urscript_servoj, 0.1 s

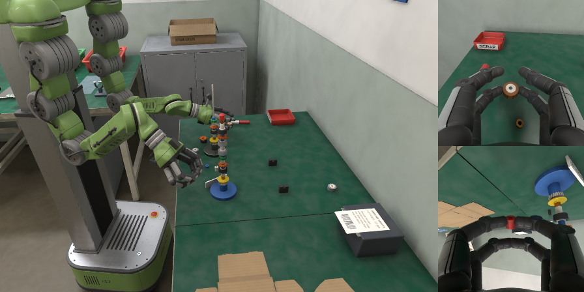R joints 17 -24 33 120 150 97 61, 501 -327 125, 71 -22 -67, 30 95 0, 7, tips 19 -11 130, 18 12 130, -18 5 129, -18 -5 130. L joints -23 -22 23 104 119 59 -58, 565 145 67, 90 22 -38, 24 -97 0, 21, tips 18 19 147, 18 -18 146, -18 -20 147, -18 20 147. Torso joints 639. Base. Camera 650 -981 678, -10 83 -55, 99 11 -2
servoj([0.2985, -0.4173, 0.5739, 2.0936, 2.6252, 1.6973, 1.0585]) # right
rq_move(241) # right
set_thumb([0.019, -0.011, 0.130]) # right
set_index([0.018, 0.012, 0.130]) # right
set_middle([-0.018, 0.005, 0.129]) # right
set_ring([-0.018, -0.005, 0.130]) # right
servoj([-0.3937, -0.3899, 0.4025, 1.8085, 2.0801, 1.0361, -1.0176]) # left
rq_move(212) # left
set_thumb([0.018, 0.019, 0.147]) # left
set_index([0.018, -0.018, 0.146]) # left
set_middle([-0.018, -0.020, 0.147]) # left
set_ring([-0.018, 0.020, 0.147]) # left
set_torso([0.639])
set_base([0.000, 0.000, 0.0000])

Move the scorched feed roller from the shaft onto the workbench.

rq_move(255) # right
set_thumb([0.019, 0.004, 0.120]) # right
set_index([0.017, -0.014, 0.109]) # right
set_middle([-0.018, -0.019, 0.110]) # right
set_ring([-0.018, 0.019, 0.111]) # right
servoj([-0.3911, -0.3678, 0.3451, 1.7489, 2.0446, 0.9570, -0.9034]) # left
rq_move(211) # left
set_index([0.018, -0.019, 0.146]) # left
set_middle([-0.018, -0.014, 0.145]) # left
set_ring([-0.018, 0.014, 0.146]) # left
